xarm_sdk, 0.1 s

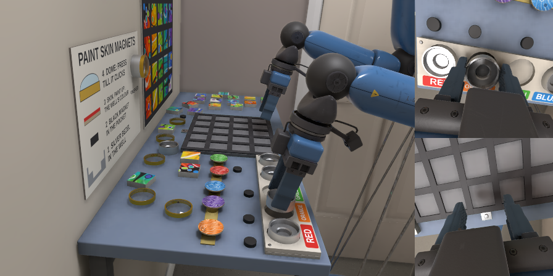R 375 -232 72, 25 -2 -97, -10 -99 0, 58. L 418 186 44, 25 -2 -97, -10 -99 0, 51. Base. Camera 568 732 362, -3 -93 -36, -100 1 4
right.set_servo_cartesian([374.9, -232.2, 72.0, -179.9, -14.4, -5.8])
right.set_gripper_position(529)
left.set_servo_cartesian([417.8, 185.6, 43.7, -179.9, -14.4, -5.8])
left.set_gripper_position(459)
base.move(0.0, 0.0, 0.0)

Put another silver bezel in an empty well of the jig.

right.set_servo_cartesian([375.1, -232.2, 71.9, -179.9, -14.3, -5.9])
left.set_servo_cartesian([417.9, 185.6, 36.4, -179.9, -14.5, -5.8])
left.set_gripper_position(387)
base.move(0.1, 0.0, 0.0)
